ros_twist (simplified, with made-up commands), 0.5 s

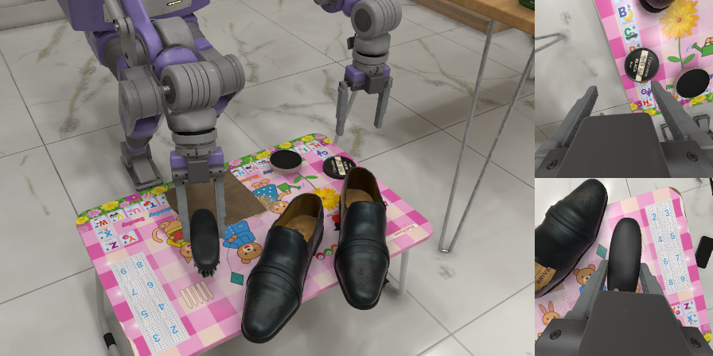R 685 -192 381, 32 -13 -94, -37 -93 0, 45. L 570 229 385, 0 0 -100, -21 -98 0, 80. Camera 1243 -422 979, -66 41 -63, 52 85 1

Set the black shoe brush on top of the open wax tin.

right_twist: {linear: {x: -0.087, y: 0.132, z: -0.005}, angular: {x: 0.00, y: 0.01, z: 0.31}}
right_gripper: {position: 0.032}
left_twist: {linear: {x: 0.000, y: 0.000, z: 0.000}, angular: {x: 0.00, y: 0.00, z: 0.00}}
left_gripper: {position: 0.080}
